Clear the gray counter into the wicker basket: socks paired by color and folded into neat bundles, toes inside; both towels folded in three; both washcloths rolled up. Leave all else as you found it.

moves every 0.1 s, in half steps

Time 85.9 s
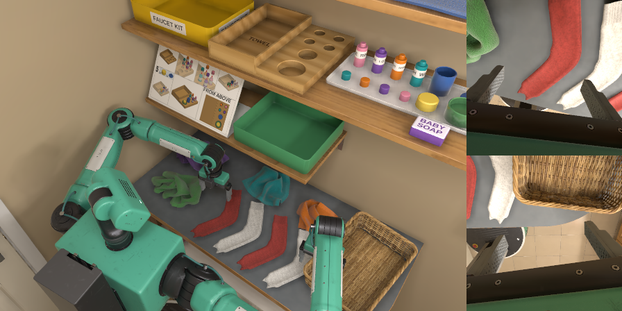C546 R560788405500600501587500451110e537740315 L473810498500600500587500451110e387741531

R496498499 L498498500
B499496498
B495486494
B489473488
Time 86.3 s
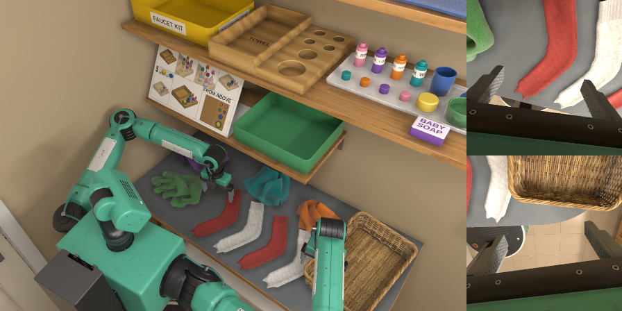C546 R561788403500600500587500451110e538740312 L475810496500600500587500451110e390741529

B484462483
B481453479
B479447477
B478444476
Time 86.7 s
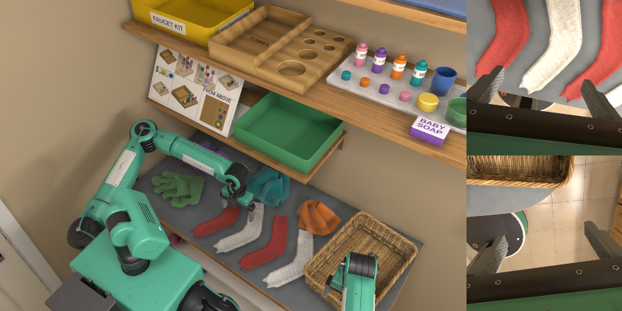C546 R577788371500600501583500445110e546739286 L498809470500600500583500445110e411741513

B479447476
B480451477
B483458480
B487468486
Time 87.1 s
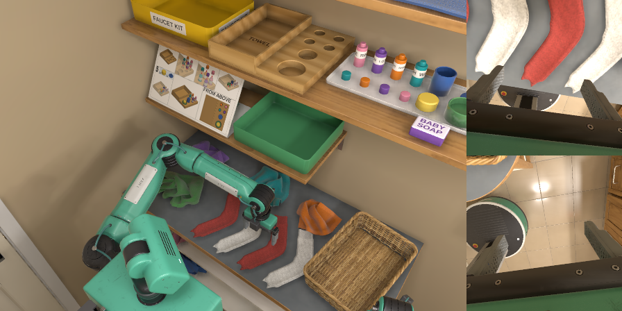C546 R588788345500600501580501440110e553740259 L515809449500600501580501440110e433741494

B493481491
hold
hold
hold
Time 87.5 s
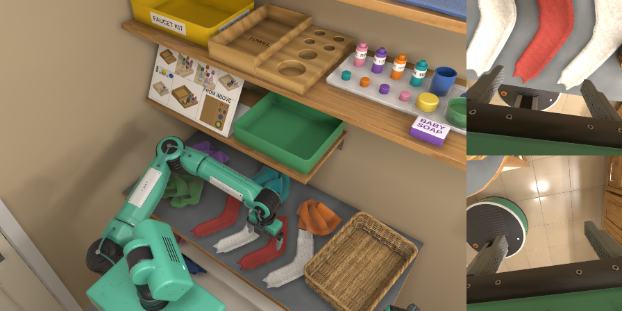C546 R590788339500600500579500439110e555740253 L519810444500600500579500439110e438741490

R499498496
hold
L499498496
hold
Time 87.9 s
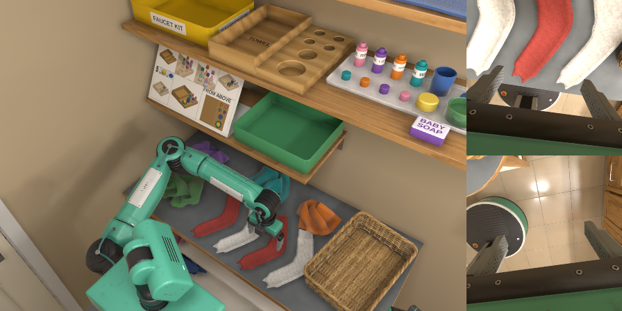C546 R591788338500600501579500439110e554740253 L519810443500600500579501438110e439741490

hold
hold
hold
R498500500 L498500500
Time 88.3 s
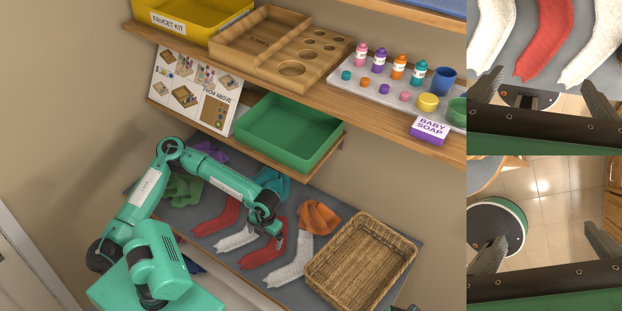C546 R591788339500600501579500439110e554740253 L519810444500600500579500439110e439741490

R498510500e503516503 L498510500e502514499
R496526499e503532503 L496528499e502532499
R496540499e504544501 L496542499e502544500
R498548500e504542501 L498546500e504546501
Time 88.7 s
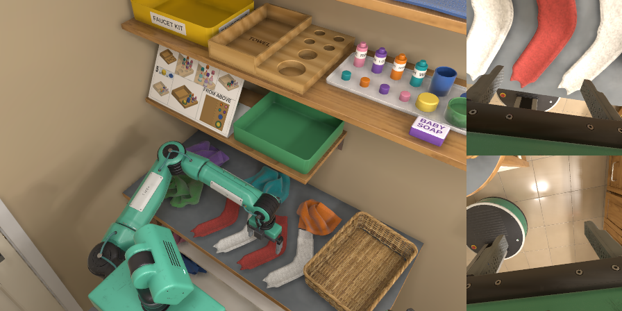C546 R591794339500600501579500439110e554745253 L519816444500600500579500439110e439747490

R498544500e503540503 L498544500e504544501
R496536499e503538503 L498536500e502540499
R496526499e503540503 L496528501e500534498
Re503528503 Le500520498
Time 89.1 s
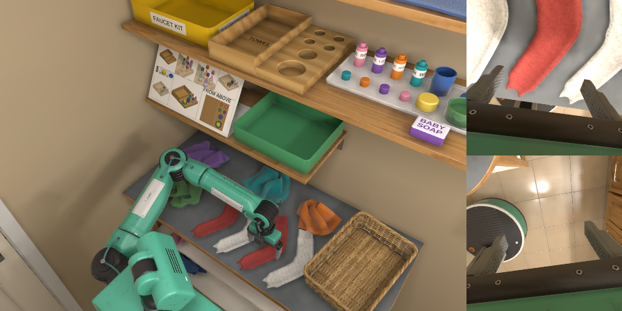C546 R591803339500600501579500439110e554754253 L519825444500600500579500439110e439755490

L498500500
hold
R496500499
hold
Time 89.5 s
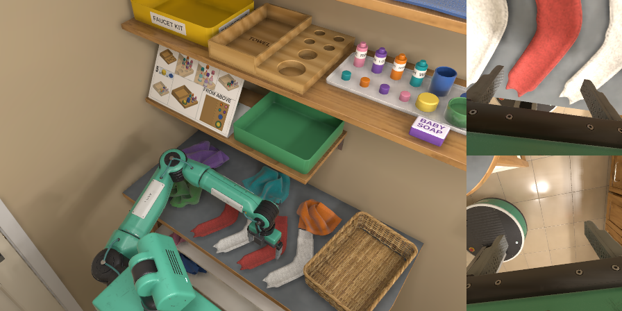C546 R591803339500600501579500439110e554755253 L519825444500600500579500439110e439756490

hold
R498500501
R494504507501502502500e510512502
R488510514505504505500e516526504
R484516521507506506500e521538505
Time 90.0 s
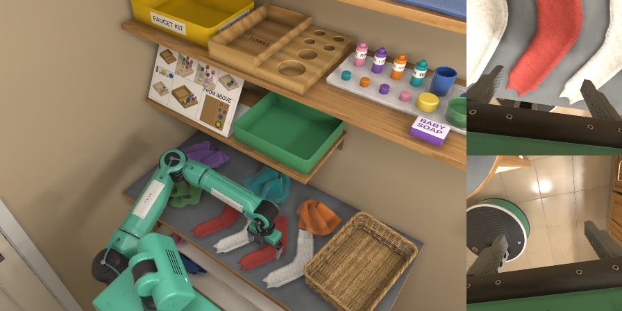C546 R590805340498600502578503437110e555757253 L519825444500600500579500439110e439756490

R480522530506508508500e529544509
R475524541508510510500e535552515
R469526550510510511500e540562522
R463526559507510512500e546560532
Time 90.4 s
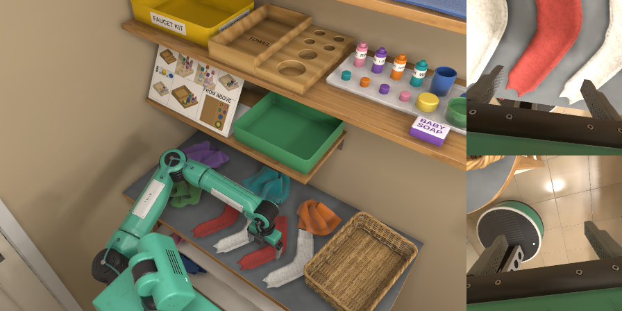C546 R585810349491599509573512433110e562768256 L519825444500600500579500439110e439756490

R456522567507508514500e553562544
R451518574507508514500e555560553
R445512579503506511500
R438506581502504509500
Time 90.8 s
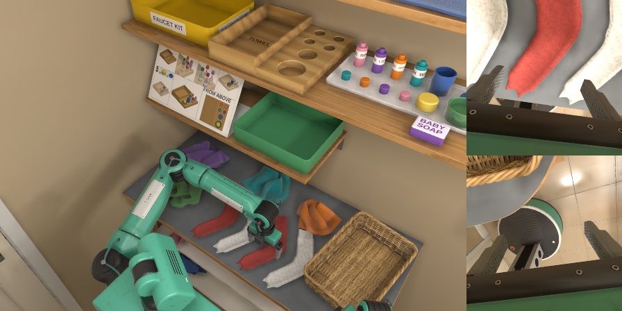C546 R575815365482598513567522429110e574781267 L519825444500600500579500439110e439756490

R434498581500504506500e555532584 Le502502500
R431492578497504503500e553514592 Le502502500
R430486573496502501500e550502597
R431486563494502499500e543492599
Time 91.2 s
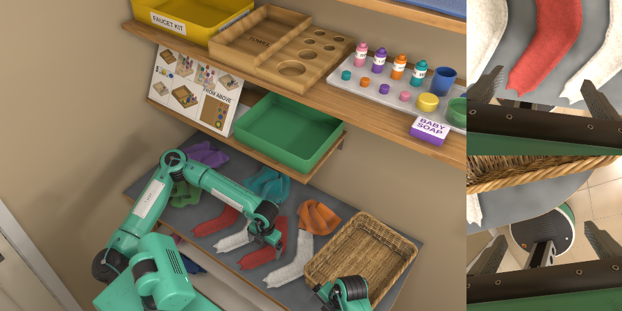C546 R561814382480597511565522427110e585785287 L519825444500600500579500439110e439756490

R433484553493502494500e536478596 Le502502499
R439482547492502490500e528470594
R445482538493502488500e520460585
R450486529493502488500e512456575
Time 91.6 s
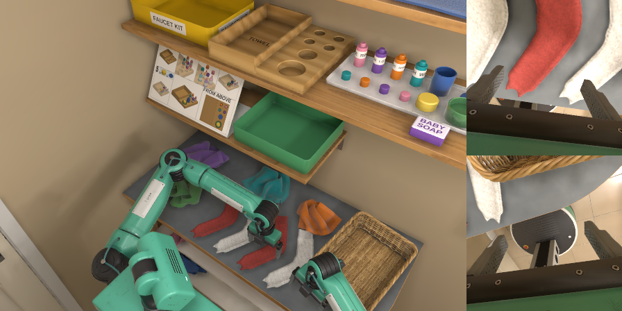C546 R547811393487599506565513425110e592778307 L519825444500600500579500439110e439756490

R457486522493504488500e508460568
R465486516495504488500e504466557
R472490512497504489500e501468544
R480494507497502489500e499472537
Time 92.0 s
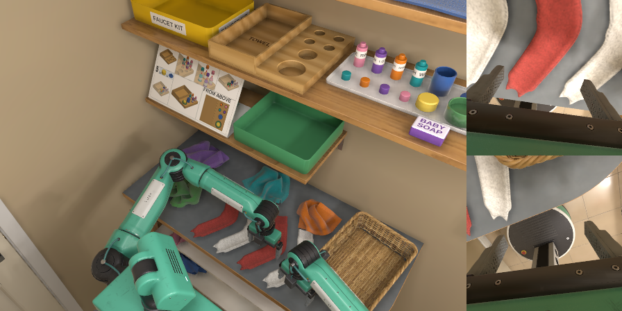C546 R540808396496600501563503422110e593770320 L519825444500600500579500439110e439756490

R484494504498502493500e498478526
R489494503499502496500e499484514
Re500498506
R498498500
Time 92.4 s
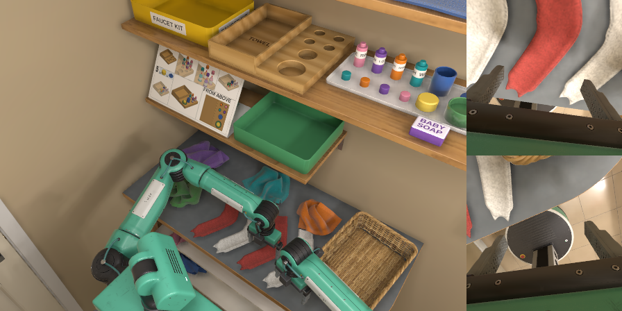C546 R538808397500600500562500422110e592766323 L519825444500600500579500439110e439756490

hold
hold
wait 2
R496498499
R494496499
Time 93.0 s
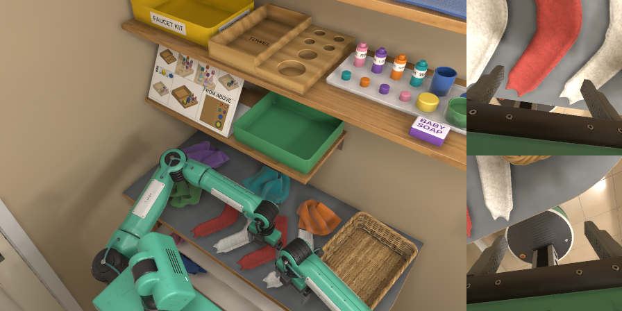C546 R538808397500600500562500422110e592767323 L519825444500600500579500439110e439756490

hold
hold
hold
R489504512500500500495 L503500513500496500495
R477510527500502500485 L511504530500492500485
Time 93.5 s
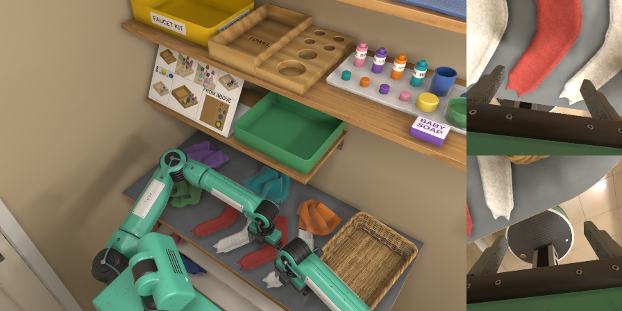C546 R537808398500600500562500422105e592766325 L519825445500600500580501439105e439756490

R467518539500504500500 L518508544500486500500
R462522546500506500490e495496569 L520508550500484500490
R459524548500508500500e492496574 L520508550500484498500
R459526548500506500491e490500574 L521510549500484498491
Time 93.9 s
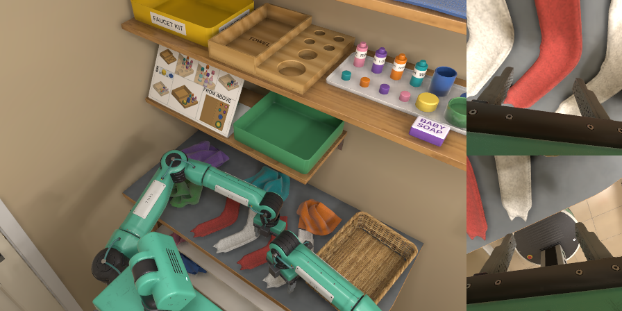C546 R530813408500600500558500419085e591765339 L524827455500600500586500449085e439759490

R459528548500506500500 L521510547500484500500
R461528548500506500491 L521510547500482500491
R462528546500506500500 L518510544500484498500
R461528548502506500492 L516510541500486498492
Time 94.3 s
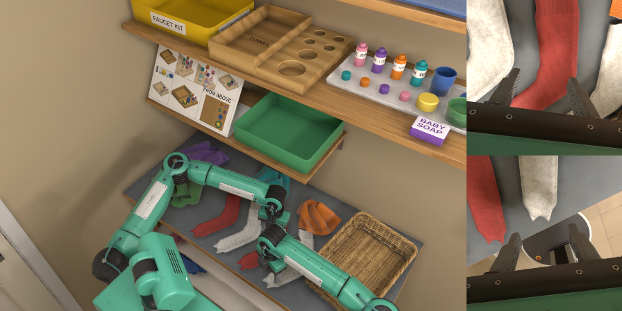C546 R522818417500600499555499417067e588767355 L528829464499600500591500459067e440762491

R461530548502504500500 L517510539500486500500
R464532547500504500493 L517510537500488500493
R466532545500504498500e477510560 L516510537500490498500
R464534545502504499492e476508556 L516510537500488498492
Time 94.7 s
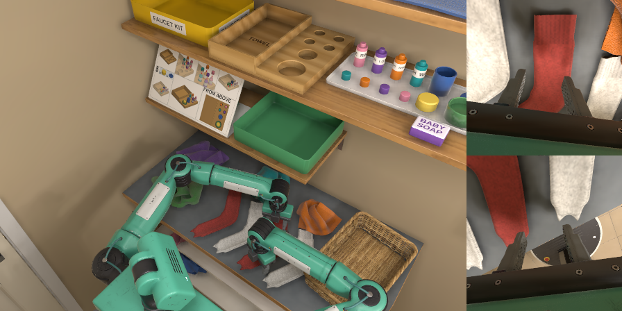C546 R515826428500600499552499415052e584769369 L533832473500600500595500468052e441765490

R464534545502506500500e477516552 L514512534500488500500
R467534543500506500496 L513512530500490500496
R472530536 L510510525502492500500
R479524528502502500500 L508506518502492499500
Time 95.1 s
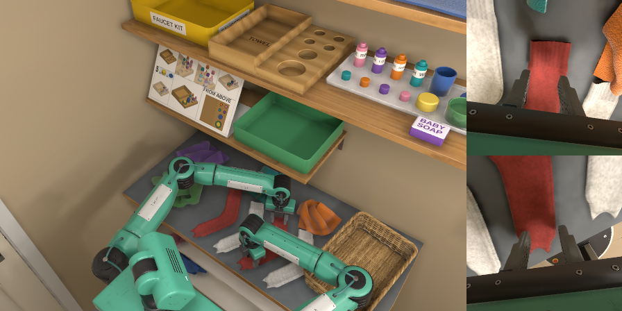C546 R507833438500600499549499413040e578773380 L536835481500600499597500476040e444767489

R488510514
L500498500
L499498498500500500500
hold
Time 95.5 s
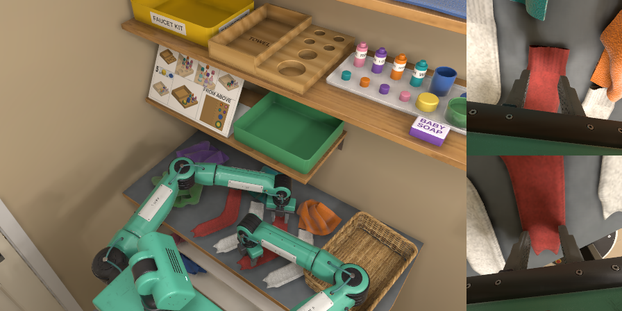C546 R506836441500600500548500412040e577774382 L537836482500600500598500478040e444767489

hold
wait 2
R500498498 L497496497
hold
hold
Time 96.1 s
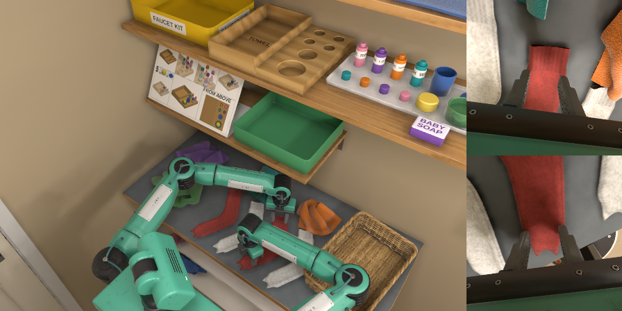C546 R506836440500600500548500412040e577774382 L537836482500600500598500478040e444767489

hold
R498504500 L498504500
R498510500 L498508500
R499512498 L498510500
R499510498 L499510498
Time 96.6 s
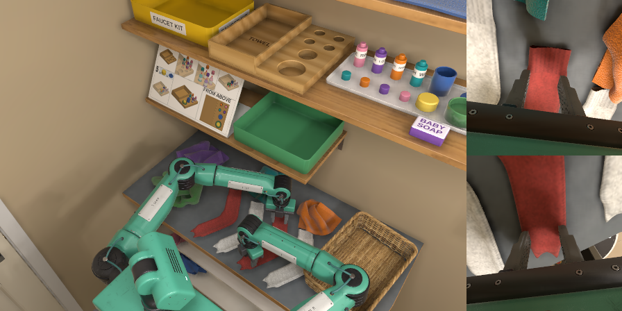C546 R506838441500600500548500412040e577775382 L536837482500600500598500478040e444768490

L499506498
hold
hold
hold
R498502500 L498500500
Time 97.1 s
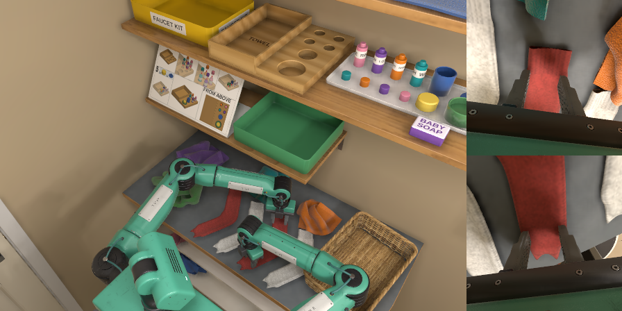C546 R506838440500600500548500412040e577775382 L536838482500600500598500478040e444769490

R498504500 L498502500
R499504498 L498504500
R499502498 L499504498
R499502498 L499504498
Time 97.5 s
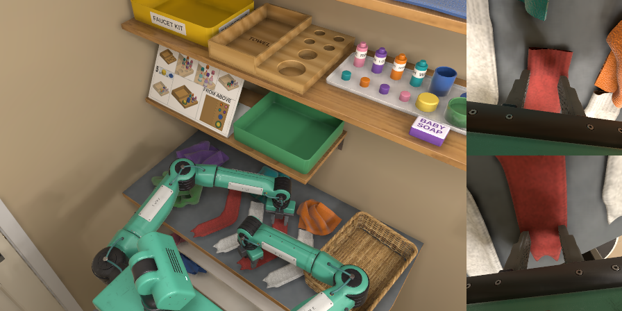C546 R506839440500600500548500412040e577776382 L536840482500600500598500478040e444769490

R499504498 L498504500
L500504500
L500504500
L499504498
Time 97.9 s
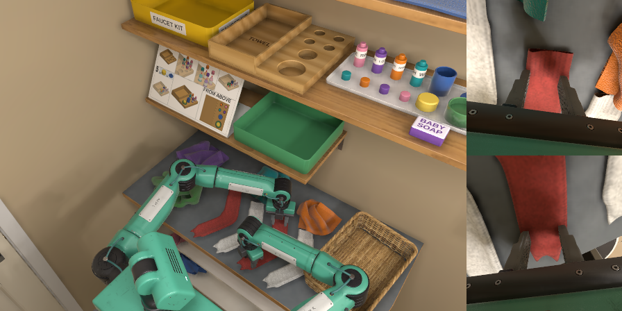C546 R506839440500600500548500412040e577776382 L537841482500600500598500478040e444770490

L498504500
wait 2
L499498498
hold
R499504498498500500494 L499498498500500500494
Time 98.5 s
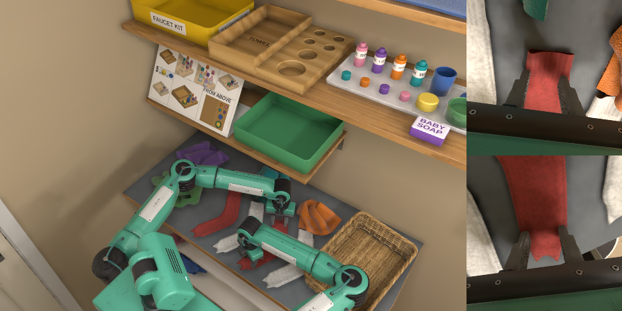C546 R506839440500600500548500412040e577776382 L537842482500600500598500478040e444770490

L498500500
R499502498500500500494 L498502500
L498504500
L499504498
R499504498
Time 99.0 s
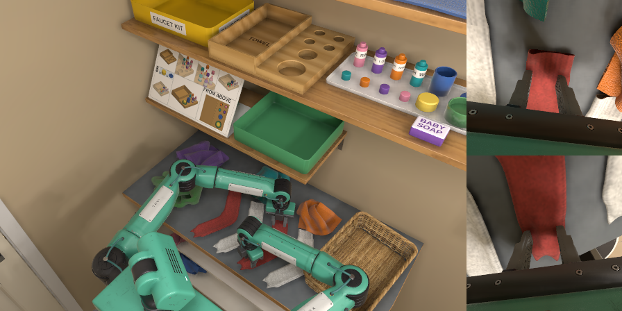C546 R506839440500600500548500412035e577776382 L536842482500600500598500478034e444771490

hold
L498504500
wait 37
L498506500
hold
L498504500
hold
hold
R499504498498500500493 L498504500500500500494
hold
hold
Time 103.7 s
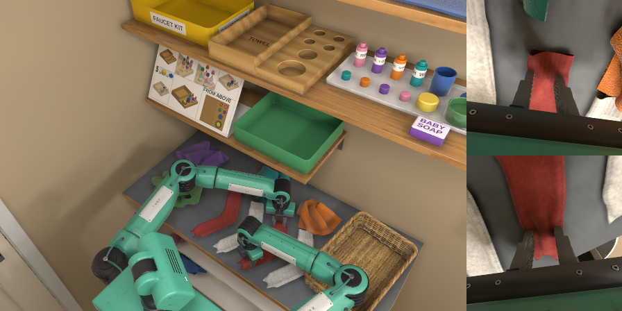C546 R506839440500600500548500412028e577776382 L536842482500600500598500478029e445771490

hold
R500502498500500500493 L500504498500500500493
hold
R499504498500500500493 L499504498500500500493
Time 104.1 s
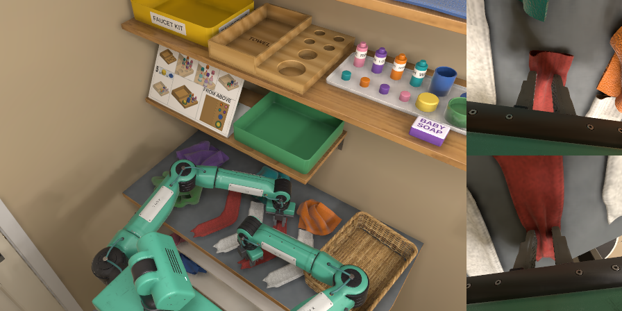C546 R506839440500600500548500412022e577776382 L537842482500600500598500478023e445771490

hold
R499504498498500500494 L498504500500500500494
hold
R500504498500500500494 L498506500500500500494
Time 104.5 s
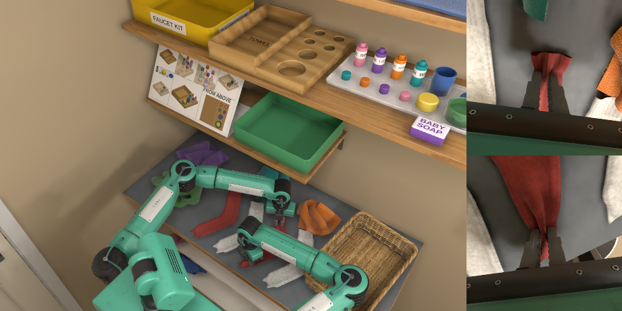C546 R506839441500600500548500412011e577776382 L537842482500600500598500478011e445771490

R500504498500500500494 L498504500500500500494
hold
hold
hold
L499506498
hold
L499504498
hold
hold
hold
hold
R500502498
hold
R499504498
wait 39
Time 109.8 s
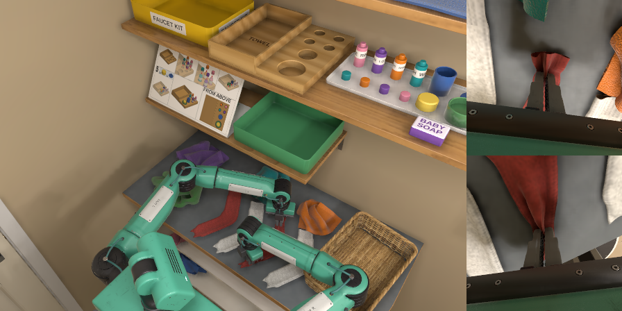C546 R506839441500600500548500412004e577776382 L537842482500600500598500478004e445771490

R497492495 L495494495
R494480492 L492480492
R490468491 L488466489
R486462490 L484458488
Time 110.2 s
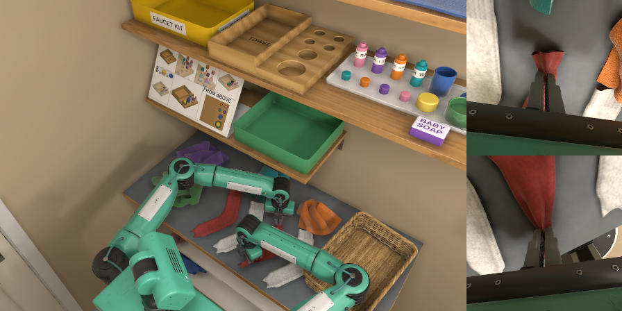C546 R504835439500600500548500412004e577774382 L535837481500600500598500478004e443768490

R480460489 L479458486
R476462490 L474460489
R467464494 L465460491
R457464498 L458464494
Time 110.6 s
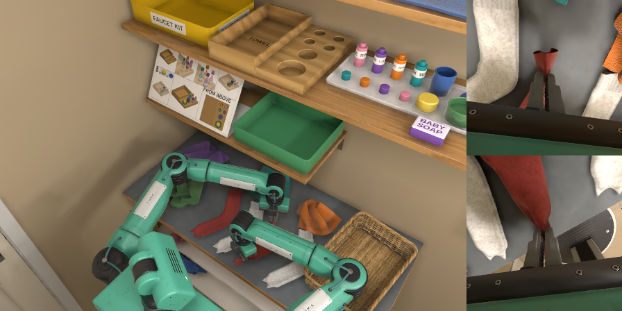C546 R498827437500600500548500412004e575770384 L529829479500600500598500479004e438763492

R452468500 L452468500
R453476507 L451474506
R457486514 L457482514
R462492519 L462492519
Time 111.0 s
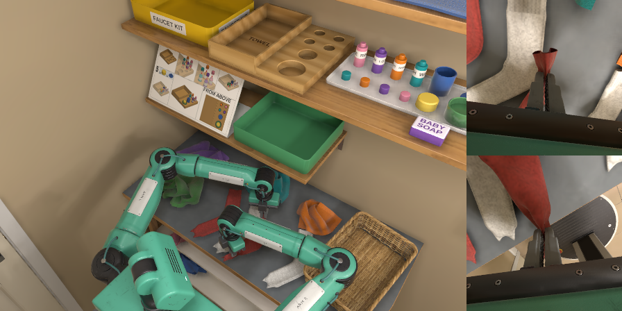C546 R489822440500600500548500412004e569766391 L519824481500600500598500479004e428760495

R466498522 L463498524
R465498526 L465498526
R462498528e467496533 L464498528e467496508
R462500528e465498532 L462500528
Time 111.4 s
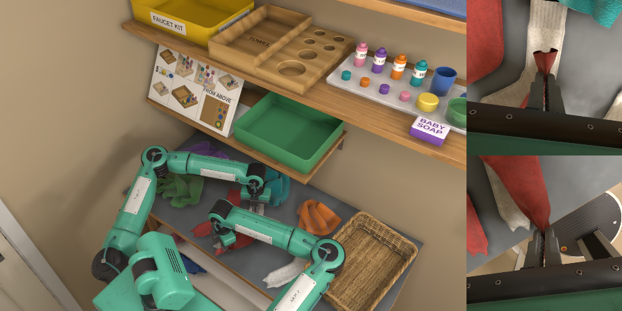C546 R481822446500600500548500412004e562765399 L511824487500600500598500479004e420760498

R462500530e465502532 L460498529
R461500532e463502532 L461498532
R461498532 L461498533
R464498530 L463500532
